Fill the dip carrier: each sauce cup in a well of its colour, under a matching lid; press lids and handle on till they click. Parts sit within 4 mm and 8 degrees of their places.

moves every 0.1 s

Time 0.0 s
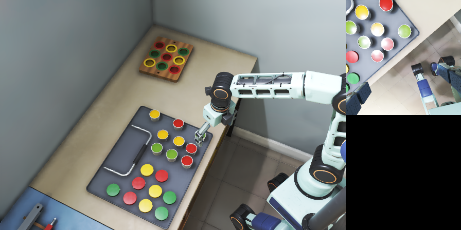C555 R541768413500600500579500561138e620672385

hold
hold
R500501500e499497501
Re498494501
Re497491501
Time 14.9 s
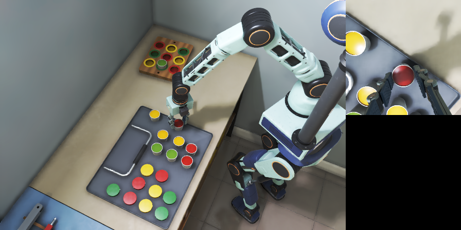C555 R508807452498600505591500541047e566671448

hold
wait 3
R500490500
R500479501
R498468509
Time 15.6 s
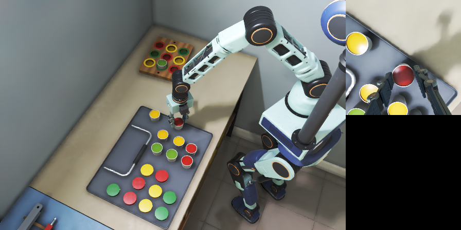C555 R508802452498600505591500541047e568668448

R497464519
R495473533
R494487544
R492496549
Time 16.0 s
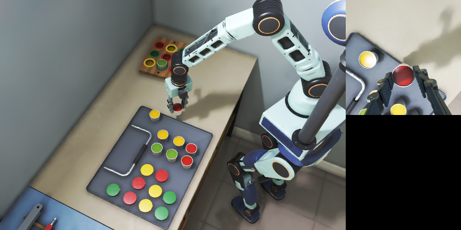C555 R507791466498600504591500541047e573664455

R492499550
R492501550
R493501550
R493501550
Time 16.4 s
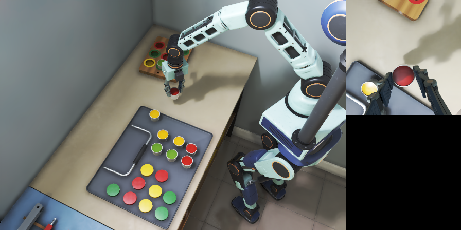C555 R504791485498600504591500541047e571668466

R493501551
R492501549
R492500549
R493500550
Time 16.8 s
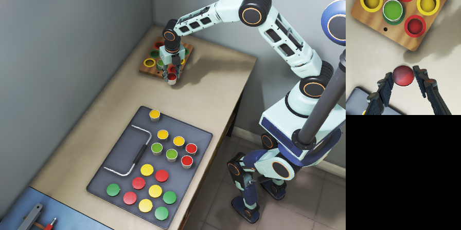C555 R501791510498600504591500541047e569674477

R493501550
R493501549
R493501550
R493501549
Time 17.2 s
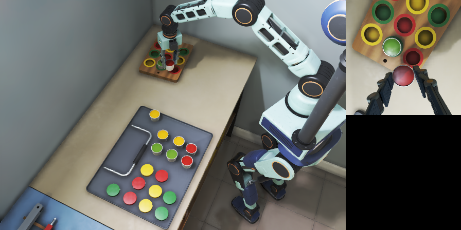C555 R498792532498600504591500541047e566685488

R492501548
R493501547
R494501544
R495500534
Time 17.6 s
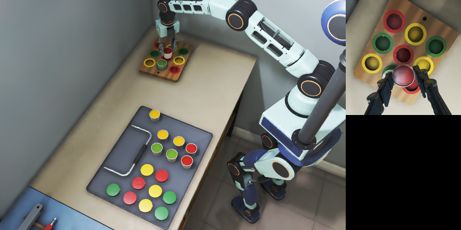C555 R495792553499600504591500541047e564701499

R496500522
R497499510
hold
hold
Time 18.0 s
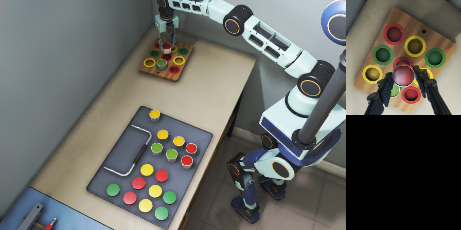C555 R494792559498600504591500541047e564708502

hold
hold
hold
R500508500
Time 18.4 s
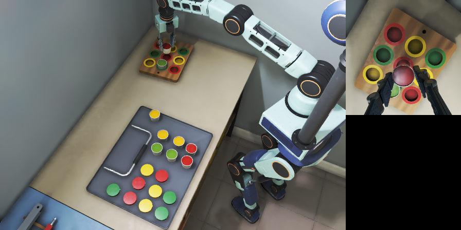C555 R494792559498600505591500541047e564708502

R500517500
R500525499
R499525500
R500521500
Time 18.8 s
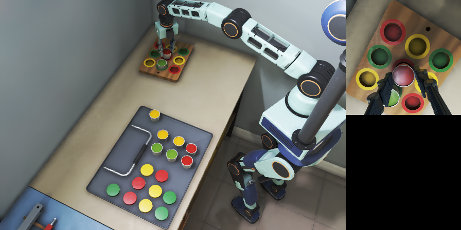C555 R494803559498600504591500541047e563713503

R500514500500500500515
R500507500
hold
hold
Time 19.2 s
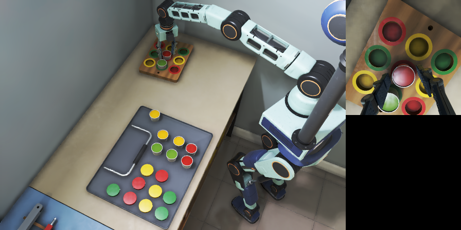C555 R494805559498600504591500541062e562715503

hold
hold
R500489499
R500478496
R498474482
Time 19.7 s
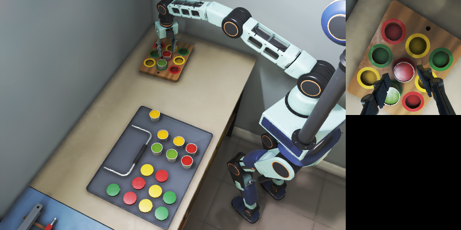C555 R494799557498600505591500541062e563711503

R496478466
R494487455501500500500
R494496449501500501500
R495500447501500501500
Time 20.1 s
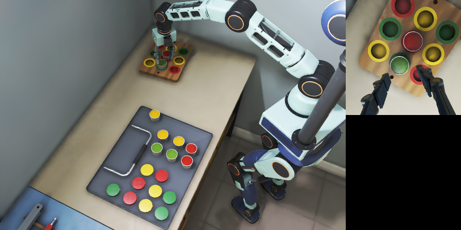C555 R491795537497600506591500541062e563694492

R494500447501500500500
R494500448501500500500
R494501447501500500500
R494500448501500501500
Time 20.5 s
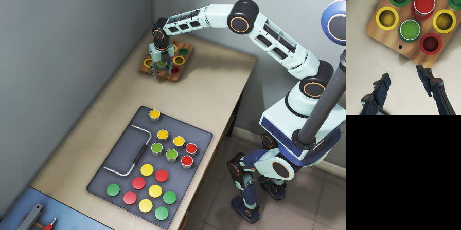C555 R488795514496600508591500541062e561685479

R494500447501500501500
R494500447501500500500
R494500447501500500500
R494501447501500501500
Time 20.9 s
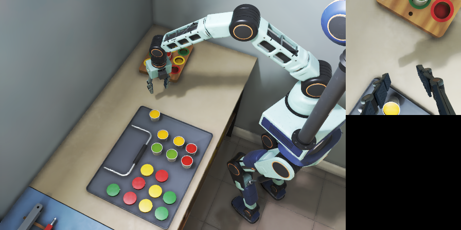C555 R486795493496599510591500541062e560680465

R494500447501500501500
R494501449501500500500
R495501453
R496501464
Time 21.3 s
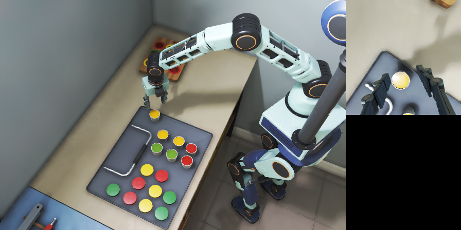C555 R483795469495599512591500541062e559679453

R498500476
R499500489
hold
hold
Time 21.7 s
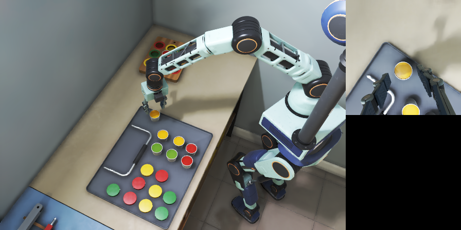C555 R482795465495599512591500541062e559679449

hold
R499507500
R499515500
R499521500
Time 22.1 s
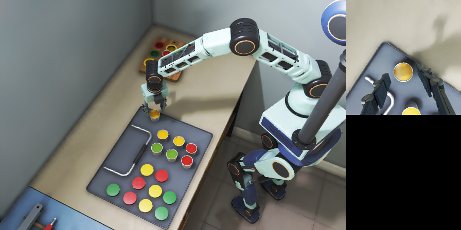C555 R482800465495599512591500541062e558681450

R499521500
R500518500
R500512500
R500506500
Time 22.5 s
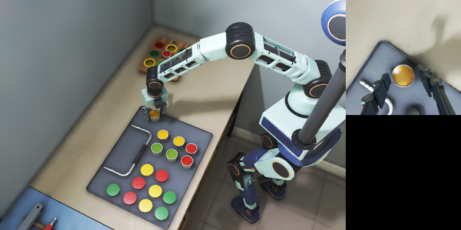C555 R482807465495599512591500541062e555685450

hold
R500500500
R500500500500500500483
hold
hold
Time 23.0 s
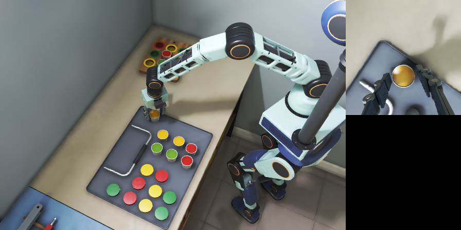C555 R482807465495599512591500541053e555686450

hold
hold
hold
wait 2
R500489500
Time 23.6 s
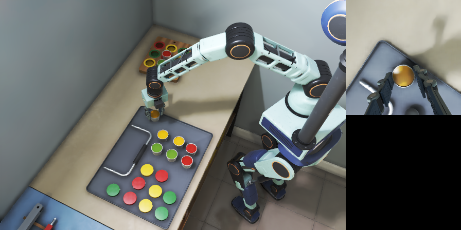C555 R482807465495599512591500541046e555686450

R500478501
R501468510e511483509
R503465521
R505473536
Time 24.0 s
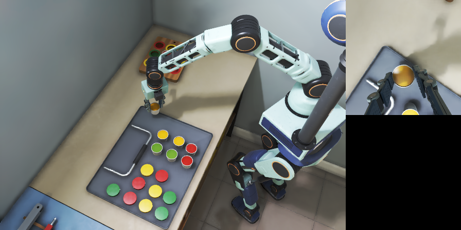C555 R482794469495599512591500541046e560679453

R507487546
R508497551
R508500551
R508500551
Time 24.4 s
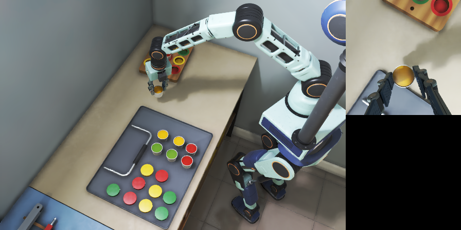C555 R486791490495599511591500541046e562677463

R508501552
R508501552
R508501551
R507500551
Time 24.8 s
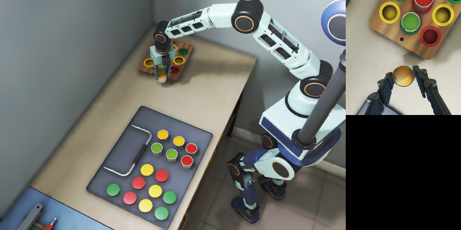C555 R490791513495599511591500541046e564680475

R508501551
R508501551
R508500551
R508500551
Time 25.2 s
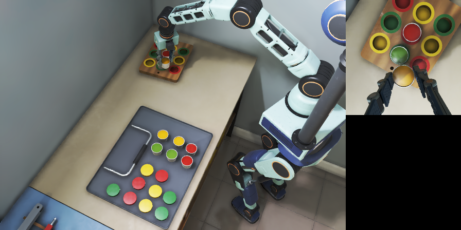C555 R494792536495599511591500541046e565685487

R508501551
R508501551
R508501551
R507501549
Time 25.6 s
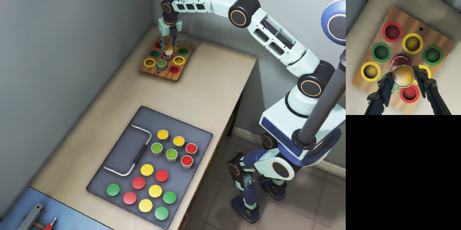C555 R497792558495599511591500541046e567696499

R506501545
R505500535
R503500522
R501499511
